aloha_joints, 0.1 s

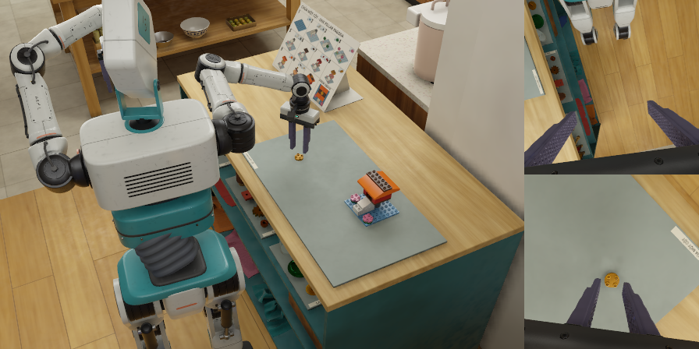R joints 95 -3 108 107 91 72 126, 313 -526 860, 0 0 -100, 76 65 0, 40. L joints 128 6 -100 71 -53 97 -116, 440 -6 1171, 0 0 -100, 0 100 0, 128. Torso joints 370. Base. Camera -1179 69 2165, 71 -22 -67, -32 -95 -3
[2.228, 0.105, -1.745, 1.248, -0.922, 1.694, -2.017, 1.00, 1.650, -0.052, 1.884, 1.869, 1.586, 1.252, 2.194, 0.31, 0.370, 0.000, 0.000, 0.000]

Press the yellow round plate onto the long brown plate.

[2.228, 0.105, -1.745, 1.247, -0.922, 1.694, -2.017, 1.00, 1.645, -0.049, 1.889, 1.867, 1.593, 1.249, 2.192, 0.31, 0.370, 0.000, 0.000, 0.000]
